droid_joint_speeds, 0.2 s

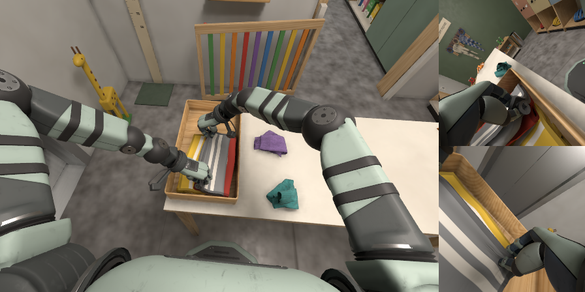R joints 90 -2 57 54 23 -30 -99, 552 91 68, 0 1 -100, 7 100 1, 2, tips 14 24 105, 18 39 104, 4 39 105, -11 39 102. L joints 112 35 28 121 0 -7 -108, 361 90 68, 1 -7 -100, 1 100 -7, 6, tips 11 -32 104, 15 -50 104, 3 -50 105, -11 -44 102. Torso joints 748. Base. Head 5 58. Camera 124 8 686, 53 5 -85, 9 -100 0

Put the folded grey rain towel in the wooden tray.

[-0.01, -0.02, 0.00, -0.04, 0.00, -0.01, 0.00, 1.00, -0.015, -0.145, 0.060, 0.016, 0.148, 0.053, -0.005, 0.117, 0.034, -0.010, 0.096, 0.010, -0.04, 0.10, 0.12, 0.01, 0.14, -0.01, -0.04, 0.95, -0.014, 0.167, 0.069, 0.005, -0.109, 0.030, -0.005, -0.093, 0.018, -0.003, -0.072, 0.009, 0.002, 0.000, 0.000, 0.00, 0.00, 0.00]
